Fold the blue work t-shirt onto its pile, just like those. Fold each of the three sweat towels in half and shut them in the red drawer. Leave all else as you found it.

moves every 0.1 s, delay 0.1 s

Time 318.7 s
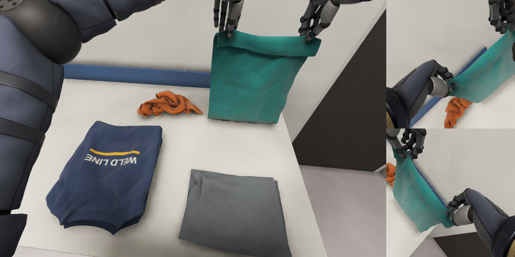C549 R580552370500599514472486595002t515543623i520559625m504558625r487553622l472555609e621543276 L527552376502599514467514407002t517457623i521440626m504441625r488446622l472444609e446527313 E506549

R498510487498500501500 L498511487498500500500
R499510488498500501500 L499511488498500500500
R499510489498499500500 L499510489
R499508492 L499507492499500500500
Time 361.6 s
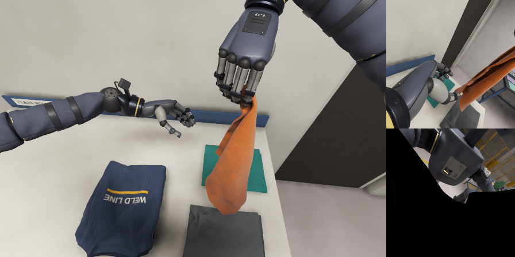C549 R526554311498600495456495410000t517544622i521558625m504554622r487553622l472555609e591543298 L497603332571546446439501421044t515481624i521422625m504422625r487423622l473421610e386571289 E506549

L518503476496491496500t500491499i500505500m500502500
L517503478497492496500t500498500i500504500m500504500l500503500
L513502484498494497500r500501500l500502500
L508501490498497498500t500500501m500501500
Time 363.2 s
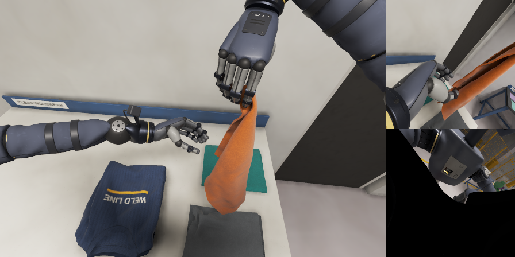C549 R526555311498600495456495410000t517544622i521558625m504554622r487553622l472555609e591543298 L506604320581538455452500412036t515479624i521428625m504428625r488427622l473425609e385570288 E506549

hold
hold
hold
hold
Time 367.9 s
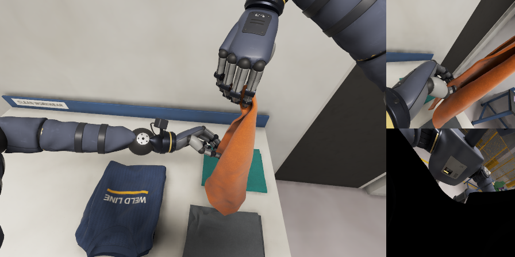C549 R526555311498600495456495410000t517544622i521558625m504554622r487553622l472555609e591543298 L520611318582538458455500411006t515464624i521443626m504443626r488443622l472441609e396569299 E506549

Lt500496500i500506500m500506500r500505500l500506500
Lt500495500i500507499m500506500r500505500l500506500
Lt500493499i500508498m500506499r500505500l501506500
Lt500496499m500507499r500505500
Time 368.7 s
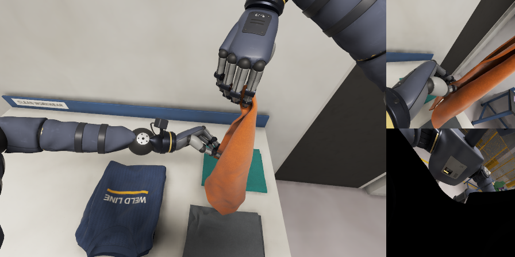C549 R526555311498600495456495410000t517544622i521558625m504554622r487553622l472555609e591543298 L520611318582538458454500411000t516464626i522448626m504449626r487453622l473451609e396569299 E506549

hold
Lm501508496
hold
hold
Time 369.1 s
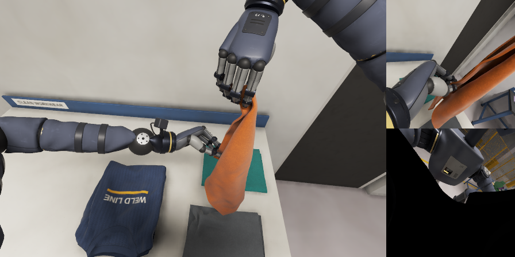C549 R526555311498600495456495410000t517544622i521558625m504554622r487553622l472555609e591543298 L520611318582538458455500411000t516463626i525448626m505449626r487453622l473451609e396569299 E506549

R500500499500501500500 L498499500
R500500499500503500500 L496498501
R500500500500505500500 L492497502
R500499500500507500500 L489495502
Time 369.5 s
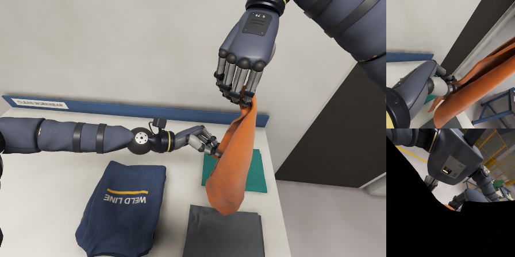C549 R526555311498600495452495412000t517544622i521558625m504554622r487553622l472555609e592543298 L518610318582538458455500411000t516463626i525448626m505449626r487453622l473451609e394569298 E506549

R500499499500508501500 L487494503
R500500499500509501500 L486494503
R500500500500509500500 L487494503
R501500500500509500500 L487494504
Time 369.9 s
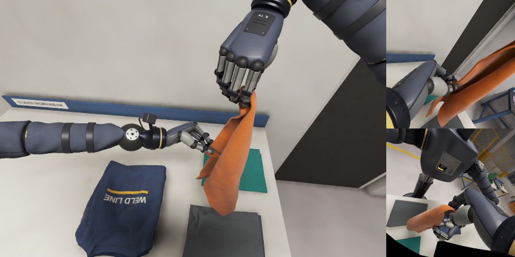C549 R526555311497600496441495419000t517544622i521558625m504554623r487553622l472555609e596544297 L513608320582538458455500411000t516463626i525448626m505450626r487453622l473451609e390570293 E506549

R500499500500508500500 L487494504
R500499499500507500500 L488495503
R500500499500506500500 L491496502
R500500500500504500500 L494497501
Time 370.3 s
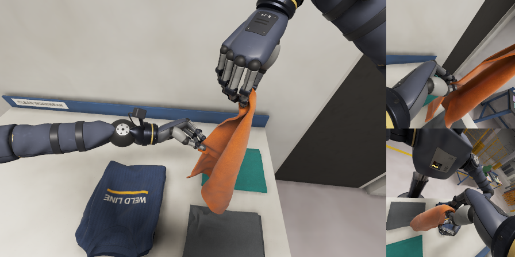C549 R526554311497600496433495426000t517544622i521558625m504554623r487553622l472555609e599544295 L508606321582538458455500411000t516463626i525448626m505450626r487453622l473451609e386570289 E506549

hold
hold
hold
L500500500
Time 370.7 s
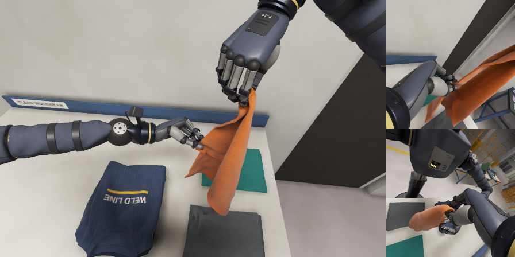C549 R526554311497600496432495427000t517544622i521558625m504554623r487553622l472555609e599544295 L507605321582538458454500411000t516463626i525448626m505450626r487453622l473451609e385570289 E506549

hold
hold
hold
Le499507497
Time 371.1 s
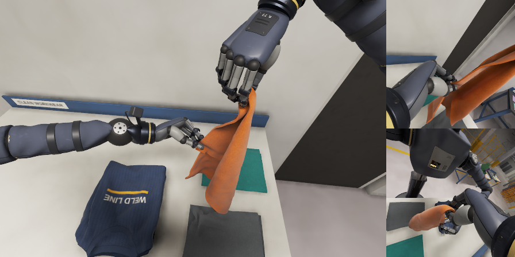C549 R526554311497600496432495427000t517544622i521558625m504554623r487553622l472555609e599544295 L507605321582538458454500411000t516463626i525448626m505450626r487453622l473451609e385571289 E506549

Le499514494
Le499516493
Le500516493
Le500516493
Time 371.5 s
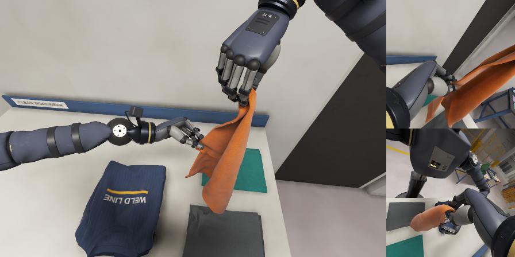C549 R526554311497600496432495427000t517544622i521558625m504554623r487553622l472555609e599544295 L507605321582538458454500411000t516463626i525448626m505450626r487453622l473451609e385577286 E506549

R502501500500502500500 L499499500500499501500e500509495
R504502501500505500500 L498499501501499502500e499499499
R506503502500508500500 L497498501502499505500e497487503
R508503502500510500500 L496497501503498507500
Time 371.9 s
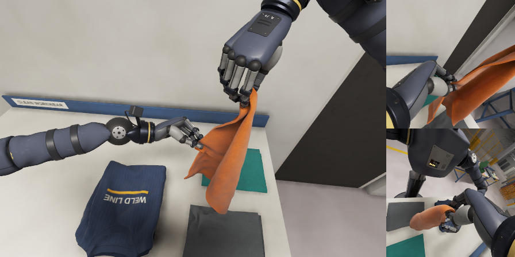C549 R527555311496600497427495432000t517544622i521558625m504554623r487553622l472555609e602544293 L506605322581541459456499410000t516463626i525448626m505450626r487453622l473451609e385577285 E506549

R510504503500512500500e518500488 L494496502503497509500
R511505503500513501500 L494495503503497510500
R511505503500513500500 L494494503503497510500
R511505504500514500500 L495495502503497509500
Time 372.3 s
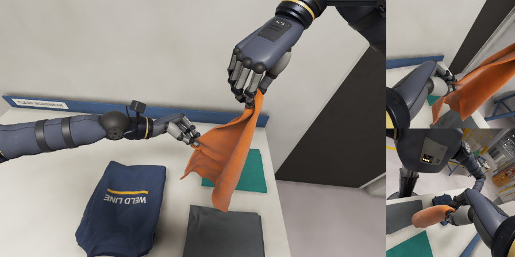C549 R532558313496600497415495447000t517544622i521558625m504554623r487553622l472555609e609545288 L503604323576554465460497408000t516463626i525448626m505450626r487453622l473451609e383569287 E506549

R510504504500514500500 L495494503503497509500
R510504504501513500500 L495493503504497510500
R511505504501513500500 L495492503504497510500
R511505503500514500500 L496491502503497510500
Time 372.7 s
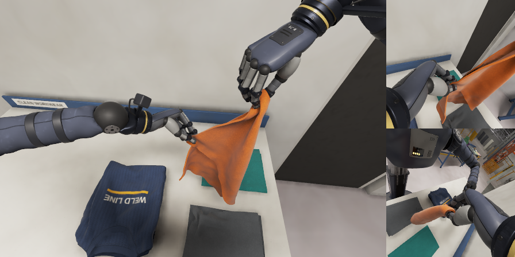C549 R536560314495600499407495463000t517544622i521558625m504555623r487553622l472555609e614546284 L501602325570565471464497407000t516463626i525448626m505449626r487453622l473451609e383567287 E506549

R511505503500514500500 L497490502503498510500e503487507
R511505504500513500500 L498491502503498510500
R511505504500513500500 L498491503503497510500
R511505504500514500500e513498484 L499489503504497509500
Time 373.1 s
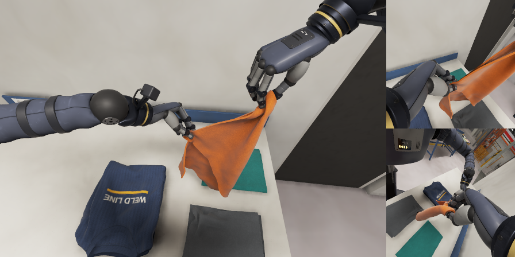C549 R541561316495600500402495483000t516544622i521558625m504555623r487553622l472555609e619548278 L499598326561576477468496405000t516463626i525448626m505449626r487453622l473451609e384562290 E506549

R511505503500514500500 L499489502504497509500
R510504503500513500500 L500489501503497510500
R510504503500513500500 L500488502503497510500
R511505504500514500500 L501488502503498510500
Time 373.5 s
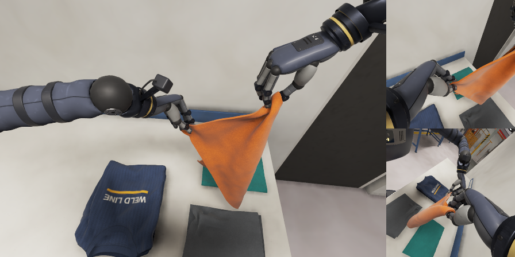C549 R546564318495600501400495507000t516544622i521558625m504555623r487553622l472555609e626547271 L498592328549586485474498403000t516463626i525448626m505449626r487453622l473451609e389556295 E506549

R511505504500514500500 L502487502503498510500
R511505504500513500500 L502487502503497510500
R510505504500513500500 L503487502504497510500
R510505503500513500500 L504486501504497510500
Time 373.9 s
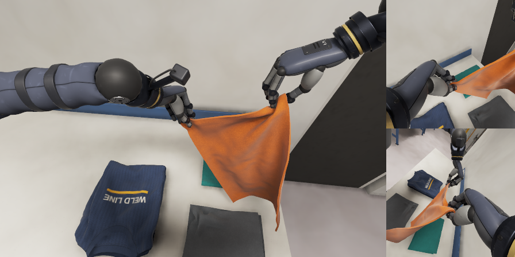C549 R550566320495600501404495527000t516544622i521558625m504555623r487553622l472555609e629548265 L499587329535593491478499402000t516463626i525448626m505449626r487453622l473451609e395550301 E506549

R511505503501514500500 L505486501503497509500
R511505503501514500500 L505486502503497509500e520479511
R510505504500513500500 L506486501503497510500
R510505504500513500500 L506486501503497510500
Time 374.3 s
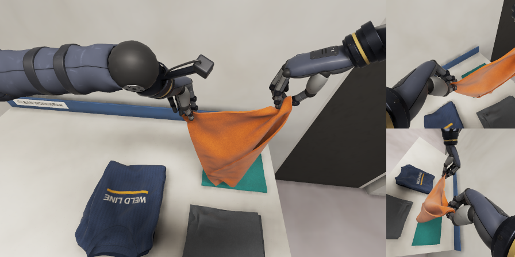C549 R555568321496600503410495544000t516544622i521558625m504556623r487553622l472555609e632549260 L500582330524597496482501402000t516463626i525448626m505449626r487453622l473451609e402544304 E506549

R511505504500514500500 L507486501504497510500
R510504504500514500500 L508485502504497510500
R510504503500513500500 L509485501503498509500
R509504502500511500500 L509487501503498508500e523477503
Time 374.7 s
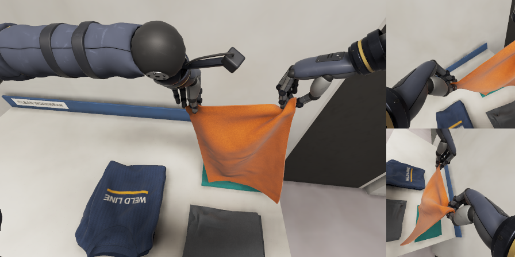C549 R560571323496600504423495564000t516544622i521558625m504556623r487553622l472555609e634549255 L503575331508600503487504401000t516463626i525448626m505449626r487453622l473451609e415534309 E506549

R506503502500509500500 L507490500502498506500e518478500
R504502502500506500500 L504493500501498505500
R502501501 L501496500
R500500500500501499500 L500499500
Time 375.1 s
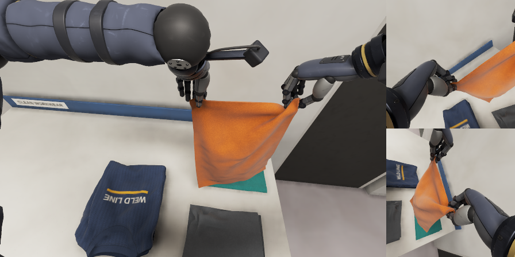C549 R562572324496600504429495571000t515544622i521558625m504556623r487553622l472555609e635550253 L505572331500600505489505401000t516463626i525448626m505449626r487453622l473451609e421527310 E506549

R499500500
hold
hold
B499500500
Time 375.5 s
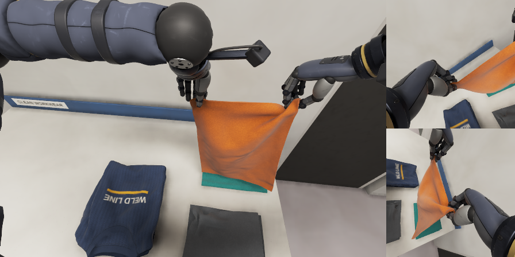C549 R562572324497600504430495571000t515544622i521558625m504556623r487553622l472555609e635549253 L505572331500600505489505401000t516463626i525448626m505449626r487453622l473451609e421527309 E506549

B490500500
B476500500
B468500500
B472500500
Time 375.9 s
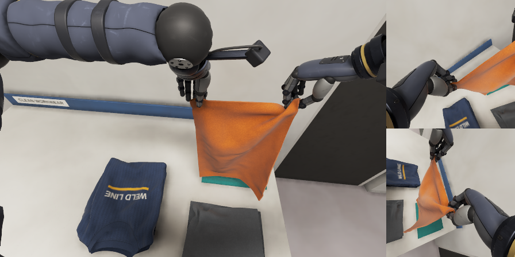C549 R562573324497600503430496571000t515544622i521558625m504556623r487553622l472555609e635549251 L505573330500600504489504401000t516463626i525448626m505449626r487453622l473451609e421527307 E506549

B485500500
hold
L501505514499500500500
L501505513
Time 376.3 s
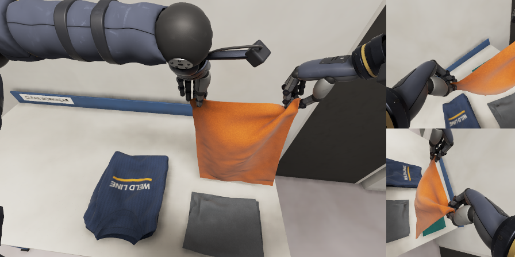C548 R562571325497600505430495571000t515544622i521558625m504556623r487553622l472555609e635550255 L505571331501600506489506401000t516463626i525448626m505449626r487453622l473451609e421527312 E506549

hold
hold
hold
hold
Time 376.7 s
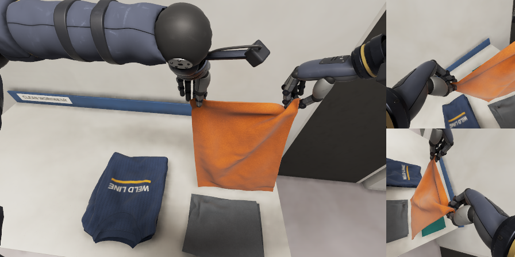C549 R562572324497600504430495571000t515544622i521558625m504556623r487553622l472555609e635550254 L505572331501600505489505401000t516463626i525448626m505449626r487453622l473451609e421527311 E506549

hold
hold
hold
R500498498
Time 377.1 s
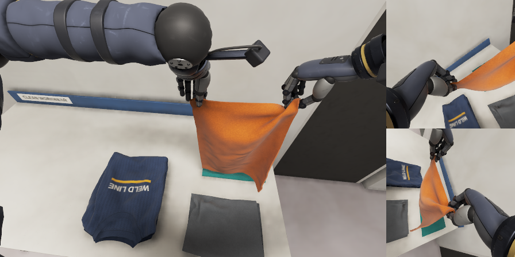C549 R562572324497600504430495571000t515544622i521558625m504556623r487553622l472555609e635549252 L505572331501600505489505401000t516463626i525448626m505449626r487453622l473451609e421527308 E506549

Re500502501 L499497496e500501499
Re499505502 Le500503498
Re499507503 Le500506498
Re498508503 Le501507498
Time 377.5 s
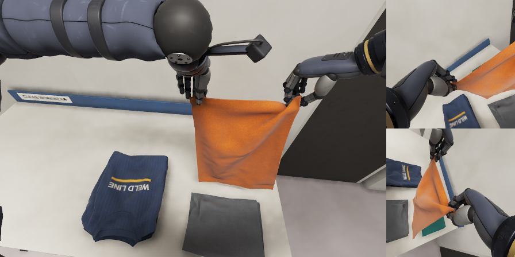C549 R562569324497600504430495571000t515544622i521558625m504556623r487553622l472555609e635548254 L505569331501600505489505401000t516463626i525448626m505449626r487453622l473451609e421526310 E506549

Re498510504 Le501507497
Re498512505 Le501509497
R499498498e497512505 Le501510497
Re497512505 Le501510496
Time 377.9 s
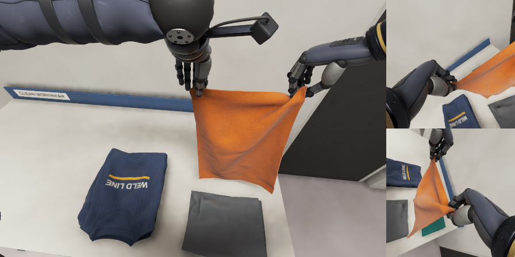C549 R562563324497600504430495571000t515544622i521558625m504556623r487553622l472555609e634546255 L505563331501600505489505401000t516463626i525448626m505449626r487453622l473451609e421523308 E506549

R500499500e497512506 Le502511496
Re496513506 Le502511496
Re496513506 Le502511496
Re496512506 Le502512496
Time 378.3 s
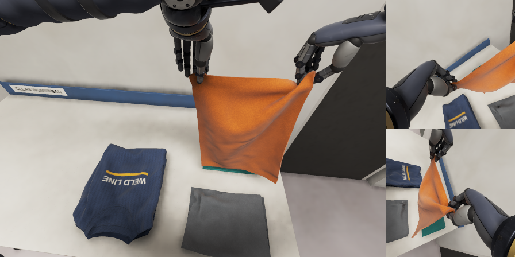C549 R562553324497600504430495571000t515544622i521558625m504556623r487553622l472555609e632543258 L505553331501600505489505401000t516463626i525448626m505449626r487453622l473451609e422518306 E506549

Re496511505 Le503511496
Re496510505 Le503510497
Re497509504 L500500500e502508497
R500501500e497507503 L500501500e502507498
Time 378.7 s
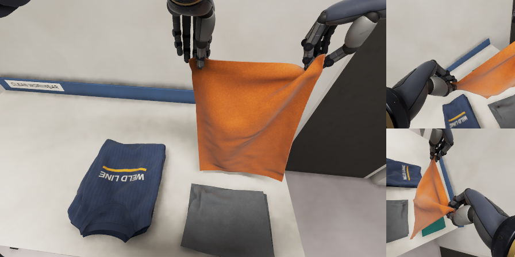C549 R562544324497600504430495571000t515544622i521558625m504556623r487553622l472555609e631539260 L505545331501600505489505401000t516463626i525448626m505449626r487453622l473451609e423515304 E506549

Re498506503 Le501506499
hold
hold
hold
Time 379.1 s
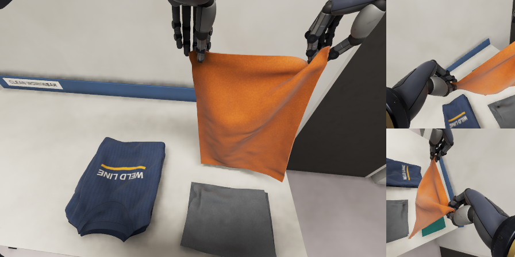C549 R562542324497600504430495571000t515544622i521558625m504556623r487553622l472555609e630538261 L505542331501600505489505401000t516463626i525448626m505449626r487453622l473451609e423514304 E506549

hold
hold
hold
R500500501 L500500501 B499500500
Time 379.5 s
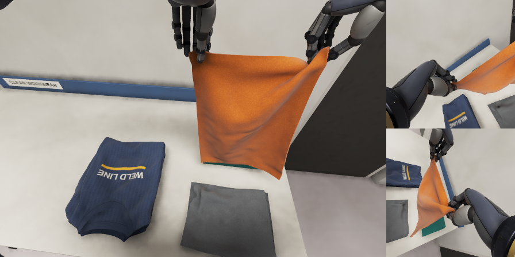C549 R562543324497600504430495571000t515544622i521558625m504556623r487553622l472555609e630538261 L505543331501600505489505401000t516463626i525448626m505449626r487453622l473451609e423514304 E506549

R500500502 L500500502 B498500500
R500500502 L500500502 B497500500
R500500503 L500500503 B496500500
R500499504 L501500505 B495500500
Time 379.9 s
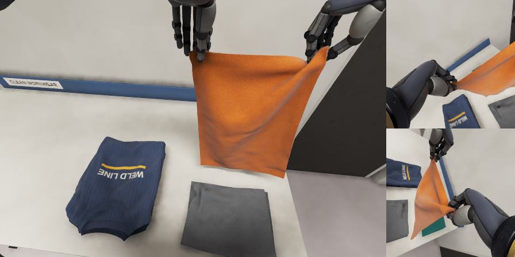C549 R562543325497600504430495571000t515544622i521558625m504556623r487553622l472555609e630538261 L505543332501600505489505401000t516463626i525448626m505449626r487453622l473451609e423514304 E506549

R500499506 L501500506 B494500500
R500500507 L500500507 B493500500
R501500508 L500500507 B492500500
R501500508 L501500508 B491500500
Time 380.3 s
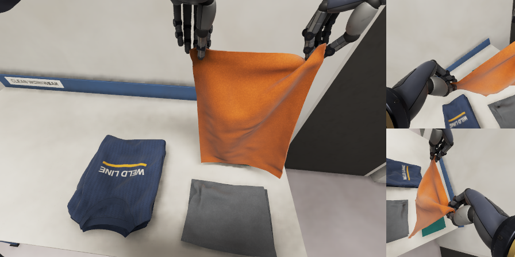C549 R562543328497600504430495571000t515544622i521558625m504556623r487553622l472555609e629538263 L506543335501600505489505401000t516463626i525448626m505449626r487453622l473451609e424515305 E506549

R501500509 L501499510 B490500500
R501499511 L501499510 B489500500
R501499512 L501500511 B488500500
R501500512 L501500512 B487500500
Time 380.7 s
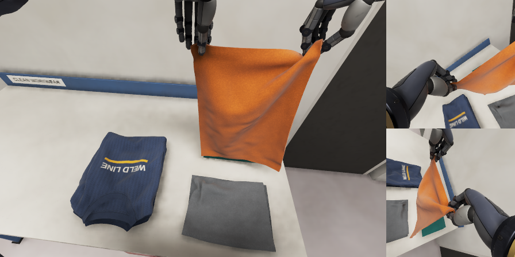C549 R563543333497600504430495571000t515544622i521558625m504556623r487553622l472555609e627538266 L506543340501600505489505401000t516463626i525448626m505449626r487453622l473451609e425516306 E506549

R501500512 L501500513 B487500500
R501500513 L501500513 B486500500
R501500514 L501500514 B485500500
R501500515 L501500515 B485500500
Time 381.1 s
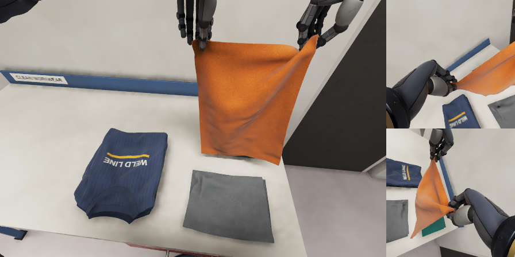C549 R564543339497600504430495571000t515544622i521558625m504556623r487553622l472555609e625538270 L507543346501600505489505401000t516463626i525448626m505449626r487453622l473451609e426517307 E506549

R501499515 L502499515 B485500500
R502500516 L502499516 B484500500
R502500516 L501500516 B483500500
R501499516 L501500516 B483500500
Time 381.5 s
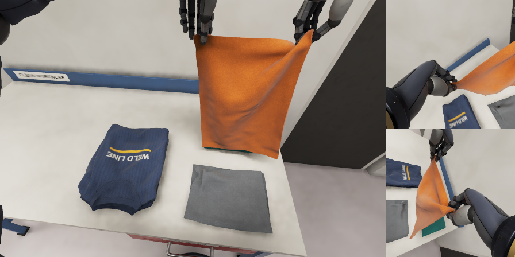C549 R564543346497600503430495571000t515544622i521558625m504556623r487553622l472555609e621538274 L507543353501600504489505401000t516463626i525448626m505449626r487453622l473451609e429519308 E506549

R501499515 L502500516 B483500500
R501500516 L502500516e506500500 B483500500
R502500517e491496508 L501500516 B483500500
R502499517e491494507 L501499517 B483500500
